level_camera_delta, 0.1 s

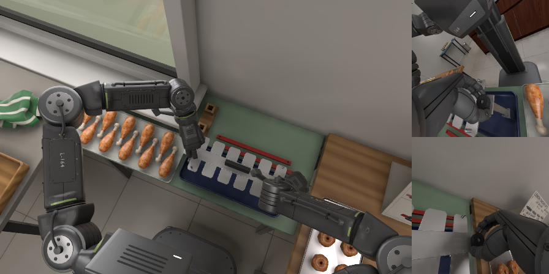R 227 913 190, 1 100 0, 85 0 53, 27, tips 12 19 104, 20 58 105, 5 60 105, -9 34 47, -18 35 43. L -66 914 311, 0 100 0, -30 0 96, 28, tips 12 -19 105, 20 -59 105, 5 -59 105, -9 -36 47, -18 -35 43. Base. Camera 1839, -2 93 35, 100 2 0

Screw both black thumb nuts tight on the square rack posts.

R499499500500439501508t500495500i500505500m500503500r500500503l500499503 L500499499500439499509t501505500i500496500m500496500r500501503l500501503 B500500500
